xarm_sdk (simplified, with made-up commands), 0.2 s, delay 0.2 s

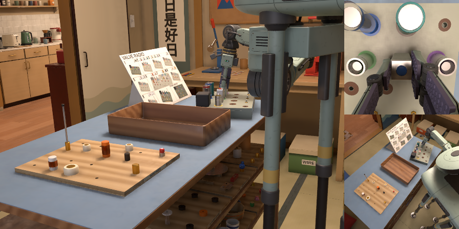R 721 -298 102, 14 11 -98, 61 -79 0, 27. Base. Camera -557 1004 439, 77 -59 -25, -62 -78 -4
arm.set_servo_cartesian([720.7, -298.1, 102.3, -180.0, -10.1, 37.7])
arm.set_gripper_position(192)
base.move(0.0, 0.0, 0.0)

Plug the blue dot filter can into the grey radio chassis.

arm.set_servo_cartesian([721.2, -297.2, 104.3, -179.9, -10.1, 37.8])
arm.set_gripper_position(285)
base.move(0.0, -0.2, 0.0)
